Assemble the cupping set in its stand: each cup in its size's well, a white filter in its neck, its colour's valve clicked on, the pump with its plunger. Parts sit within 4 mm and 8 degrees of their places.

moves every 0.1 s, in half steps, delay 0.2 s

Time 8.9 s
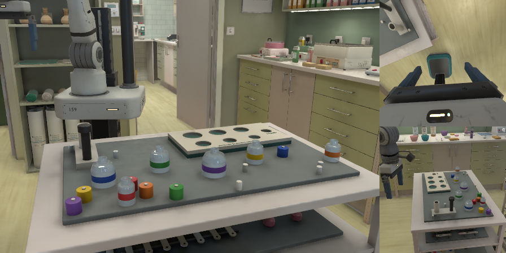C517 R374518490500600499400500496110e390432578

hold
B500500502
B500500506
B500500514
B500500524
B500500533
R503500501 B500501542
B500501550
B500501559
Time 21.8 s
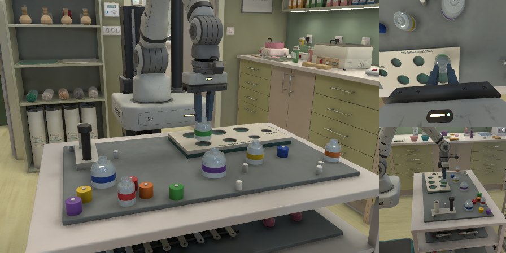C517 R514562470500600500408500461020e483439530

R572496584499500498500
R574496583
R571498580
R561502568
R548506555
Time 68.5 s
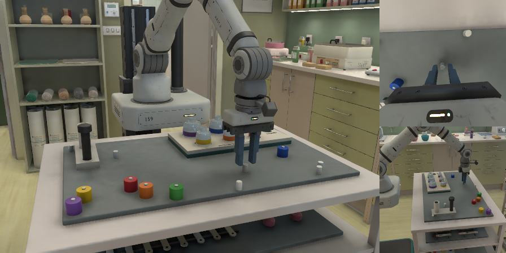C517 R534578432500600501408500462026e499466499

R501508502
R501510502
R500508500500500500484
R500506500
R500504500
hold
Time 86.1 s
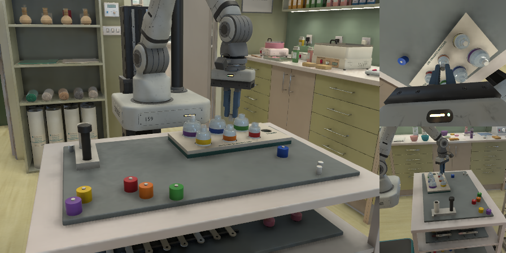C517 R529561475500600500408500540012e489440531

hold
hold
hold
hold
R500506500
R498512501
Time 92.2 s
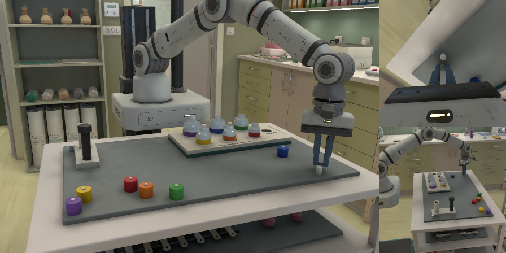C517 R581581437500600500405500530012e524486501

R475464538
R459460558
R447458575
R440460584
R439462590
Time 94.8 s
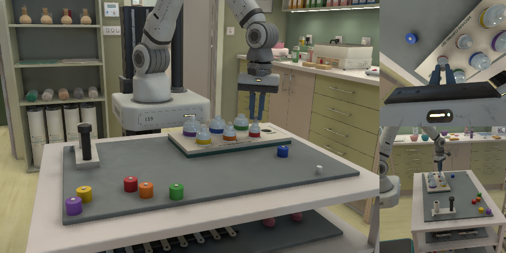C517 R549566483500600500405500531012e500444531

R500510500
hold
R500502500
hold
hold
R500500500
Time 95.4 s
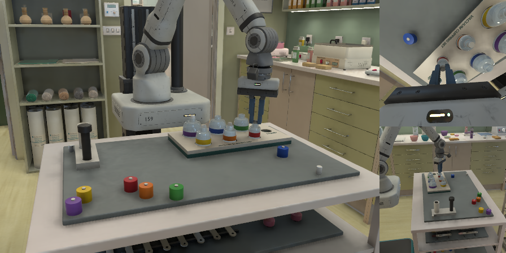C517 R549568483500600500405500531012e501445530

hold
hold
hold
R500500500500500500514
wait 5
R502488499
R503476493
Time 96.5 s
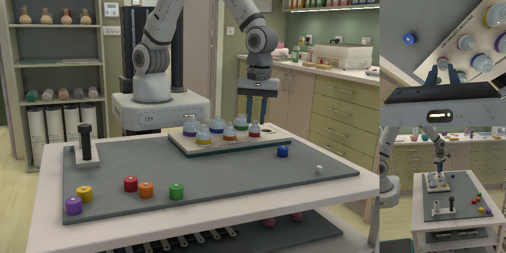C517 R549568483500600500405500531026e501445530

R515472471499502498500
R530480444
R542496422500502500500
R549510411
R550518408500502500500
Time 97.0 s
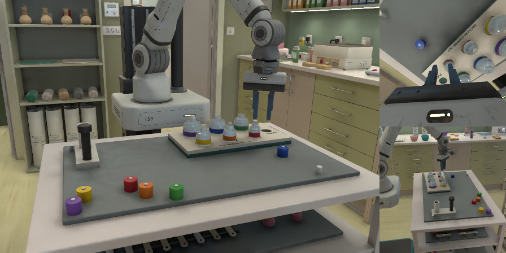C517 R554563472500600500405500532026e503448526

R550524408
R550526408500502500500
R551528410
R549530411
R545532416499502498500
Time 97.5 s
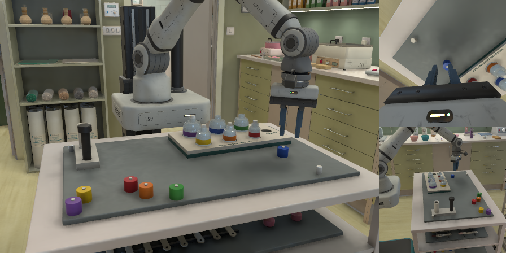C517 R568569448500600501406500533026e514466509

R540530429
R530528444497502499500
R519522464
R510518479
R505510490
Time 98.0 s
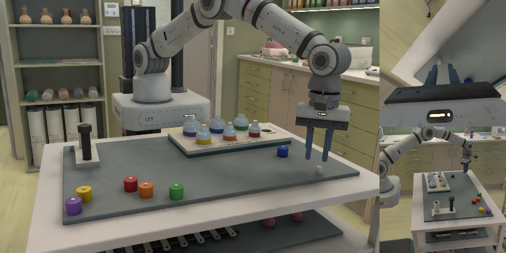C517 R577576431500600500406500534026e521486499

R502504496
hold
hold
hold
hold
hold
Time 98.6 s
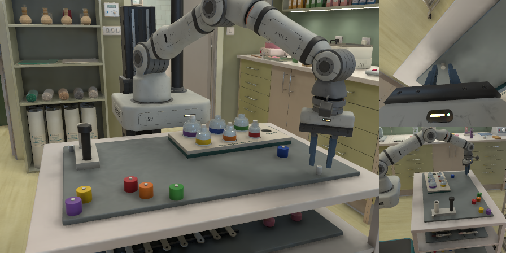C517 R578578430500600499406500534026e522489498

R498504501
R499510503
R499512503
R500510500500500500484
R500506500
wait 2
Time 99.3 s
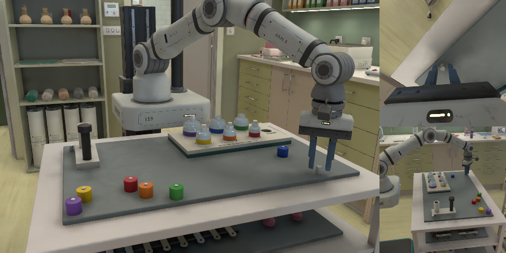C517 R578580430500600500406500534020e522489497

R500500500
hold
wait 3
R498486504
R493472512
R481458536
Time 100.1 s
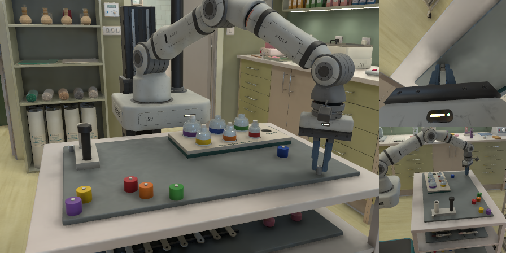C517 R578580430500600500406500534012e522489498

R469452563
R459450584
R454456594
R450464599
R449466600
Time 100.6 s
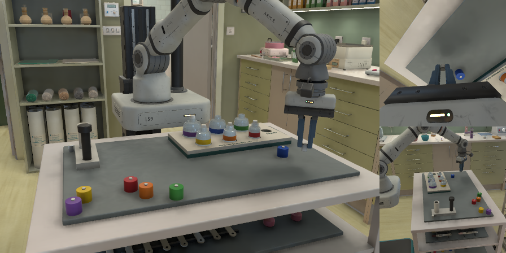C517 R569569447500600499406501535012e515467509

R449468600
R449470600
R450474602
R450476602
R448478603
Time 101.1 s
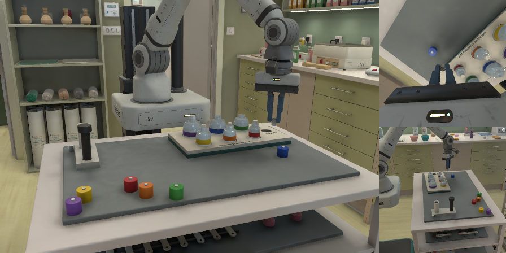C517 R556561473500600499406501535012e503447527

R449482600
R455492589
R463502572
R476512547503500501500
R487516528
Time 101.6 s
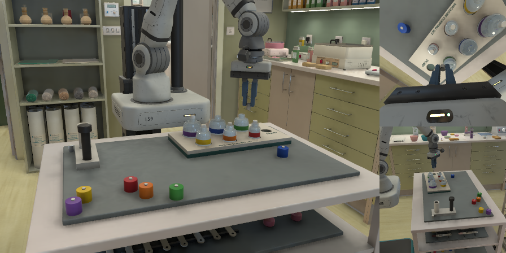C517 R543558498500600499406501534012e491437543

R495514510
R498508504
hold
hold
hold
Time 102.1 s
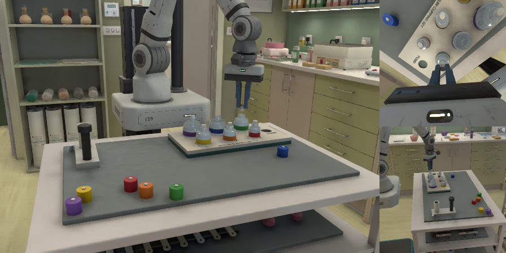C517 R541561501500600500406500535012e491437544

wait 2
R501506502
R501510502
R500514500
R500514500
R500516500
R500516500
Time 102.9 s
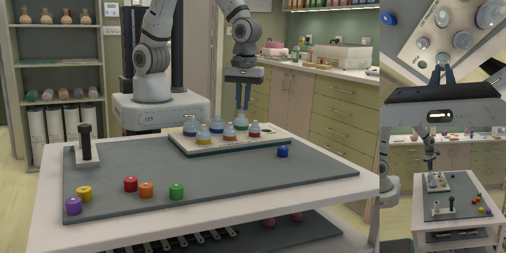C517 R541563501500600500406500535012e493437543

R500514500
R500510500
hold
hold
R500502500500500500514
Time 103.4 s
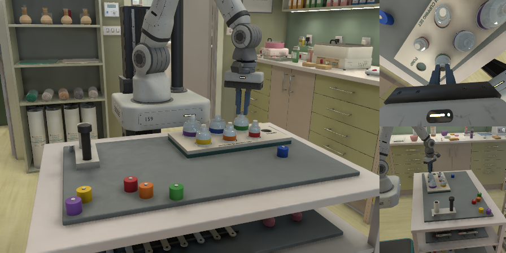C517 R541566501500600500406500535012e494438541

hold
hold
hold
hold
hold
hold
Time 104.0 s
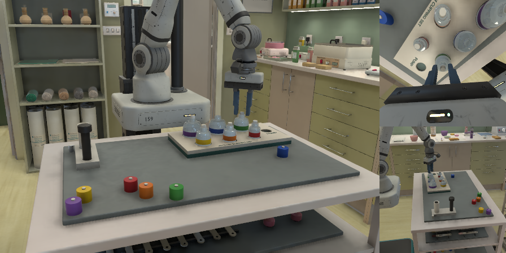C517 R542567501500600500406500535026e495438541

hold
R497486499500502500500
R489474498500506500500
R462470489500512500500
R434474479500516500500
R410482473500516500500
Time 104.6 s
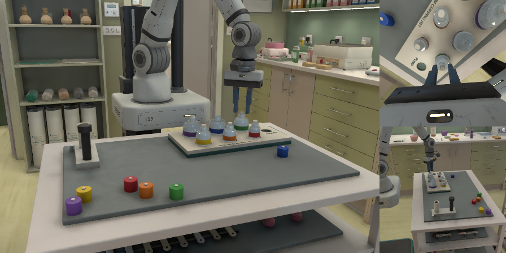C517 R540563501500600500407500537026e490437543

R399490470500518500500
R394494469500518500500
R393494467499518503500
R391494468499518503500
R393494467500518500500
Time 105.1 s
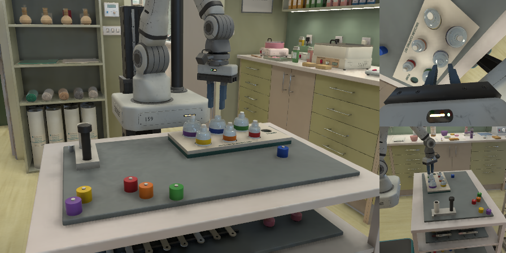C517 R515560493501600500414501552026e477433546

R392494466500518500500
R392494466499518503500
R393496467499518503500
R393494467499518503500
R392494466499518503500
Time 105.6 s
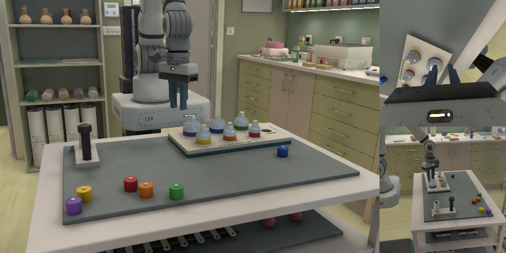C517 R486558484501600500424500565026e468432546

R392494466498516501500
R393496465500518500500
R392496466501518502500
R392494466499518503500
R392494466499518503500
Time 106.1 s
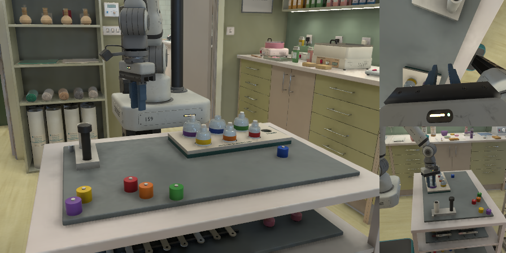C517 R458557475501600500436501577026e461433541

R392494466499518503500
R392498463501518502500
R398506464500518500500
R407518470498518501500
R435548481499518503500
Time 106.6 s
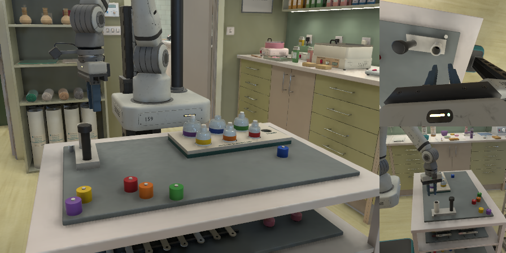C517 R430555466501600500450500586026e451437532

R464576488499516503500
R487586494501516502500
R496574498500518500500
R500554500498516501500
R501534502498512501500
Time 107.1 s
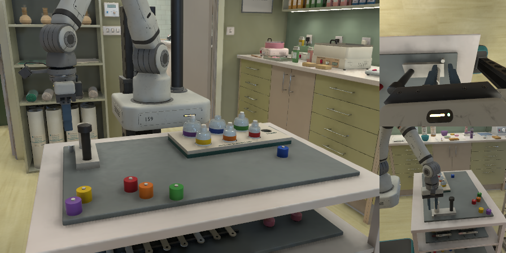C517 R417571462500600501464500593026e442445519

R500518500
R500508500500502500500
hold
hold
hold
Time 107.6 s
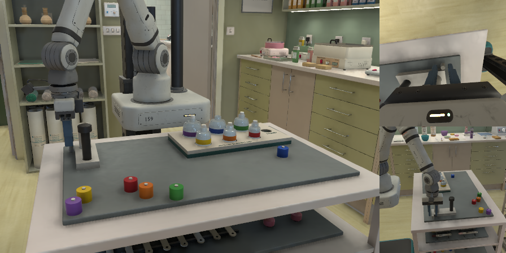C517 R417578463500600500471500596026e441447516

R500500500
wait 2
R500504500
R497508499
R497510499
R497510499500500500484
R500506500
R500504500
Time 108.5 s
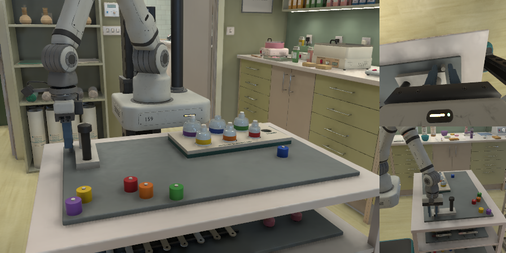C517 R417580462500600500471500596026e440448514

hold
hold
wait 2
R501488502500498500500
R501470502500496500500
R500442500500490500500
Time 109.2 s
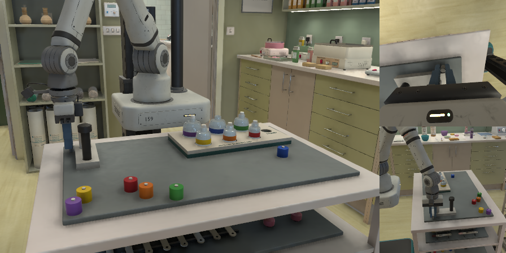C517 R417580462500600500471500596012e440448515

R503420501500484500500
R518406505500482500500
R537404509500482500500
R564422518500482500500
R585448524500482500500
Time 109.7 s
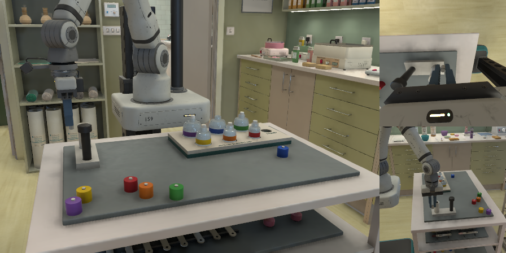C517 R421559464500600499458500591012e447439528

R600474528502482499500
R606494531502482499500
R606504531502484499500
R608506530500484500500
R608504530500482500500
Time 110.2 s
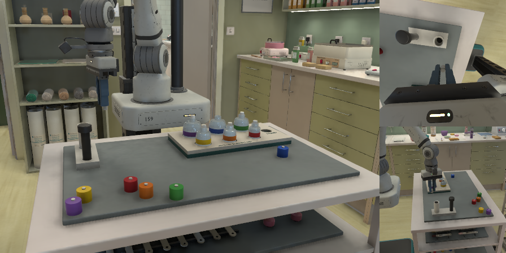C517 R447552471500600500444500583012e459433540

R609506532499482498500
R606506531501482497500
R606506531502482499500
R608506530502482499500
R608506530499482498500
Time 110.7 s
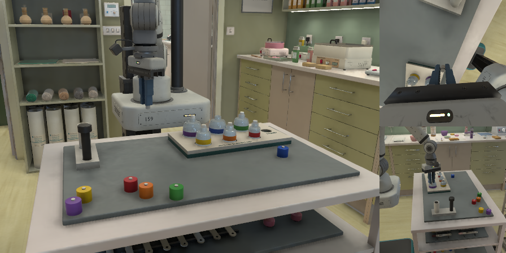C517 R475554479499600500431499573012e466432547

R608504530499482498500
R608506530501482497500
R610508529502482499500
R606508527502482499500
R592510524499484498500
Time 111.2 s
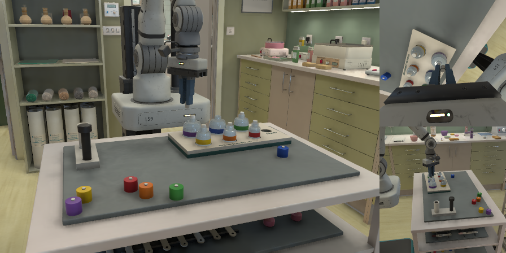C517 R504555488499600500420499560012e474432547

R572516520499484498500
R549518513501486497500
R530516506502488499500
R514510503
R506506501
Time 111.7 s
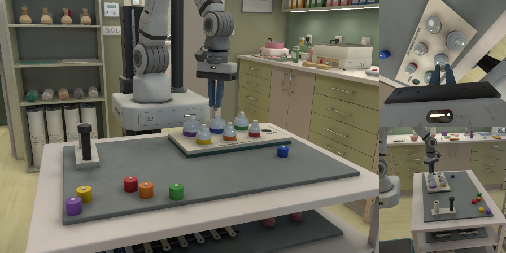C517 R521559492500600500413500549012e481434544

R500504500
hold
R500500500
hold
R500500500500498500500
hold
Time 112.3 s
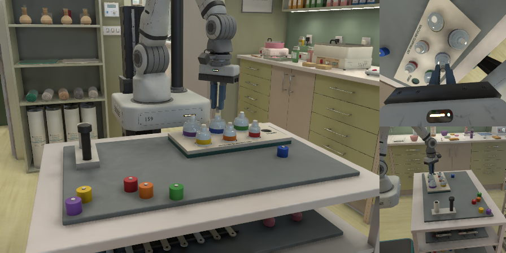C517 R521560493500600500412500548012e482434544

hold
R501504502
R501510502
R501512502
R500514500
